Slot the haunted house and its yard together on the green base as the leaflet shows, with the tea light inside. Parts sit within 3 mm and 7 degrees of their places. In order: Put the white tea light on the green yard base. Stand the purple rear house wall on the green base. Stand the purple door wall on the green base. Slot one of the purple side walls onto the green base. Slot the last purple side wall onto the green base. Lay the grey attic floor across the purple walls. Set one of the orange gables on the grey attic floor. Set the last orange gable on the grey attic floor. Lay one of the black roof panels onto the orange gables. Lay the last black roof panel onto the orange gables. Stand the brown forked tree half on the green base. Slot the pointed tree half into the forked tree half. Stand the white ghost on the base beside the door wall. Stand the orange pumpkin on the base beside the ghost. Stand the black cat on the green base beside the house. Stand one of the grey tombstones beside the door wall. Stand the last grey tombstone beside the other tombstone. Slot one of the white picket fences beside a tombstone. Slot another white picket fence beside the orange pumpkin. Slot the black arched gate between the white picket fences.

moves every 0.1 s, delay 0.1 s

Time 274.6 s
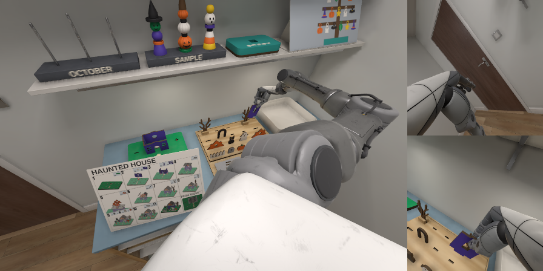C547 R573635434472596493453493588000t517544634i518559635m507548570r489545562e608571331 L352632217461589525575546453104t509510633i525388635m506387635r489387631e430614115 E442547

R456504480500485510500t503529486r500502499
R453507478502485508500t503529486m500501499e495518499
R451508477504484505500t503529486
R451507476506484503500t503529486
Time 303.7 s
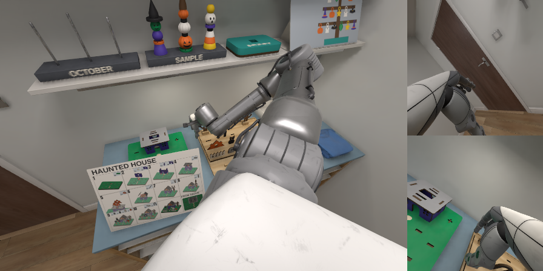C547 R486651397496600500468498595032t513517634i517584636m507547580r489544571e571552368 L352632217461589525575546453104t509510633i525388635m506387635r489387631e431614115 E442547

Re515531489
R500499499e516534487
Re516540484
Re514545481
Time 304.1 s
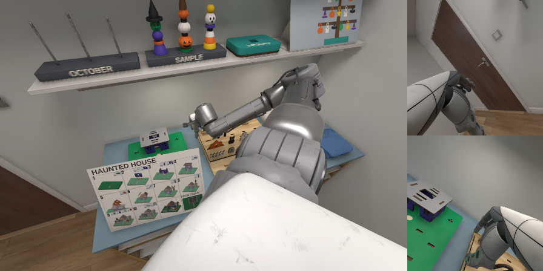C547 R486651397496600500468499595032t513517634i517584636m507547580r489544571e577564363 L352632217461589525575546453104t509510633i525388635m506387635r489387631e431614115 E442547

R501500499501500500500e512548478
Re508550476
R500499499e504552474
Re499554472
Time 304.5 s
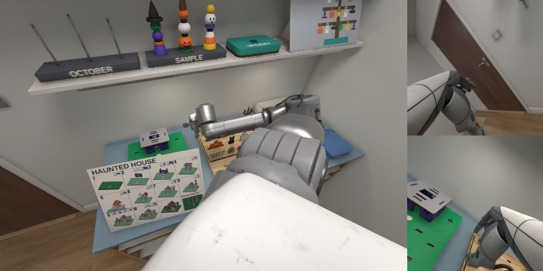C547 R486651397496600500468499595032t513517634i517584636m507547580r489544571e583583354 L352632217461589525575546453104t509510633i525388635m506387635r489387631e431614115 E442547

R500499499e494555470
Re488554468
Re482553468
Re477550467
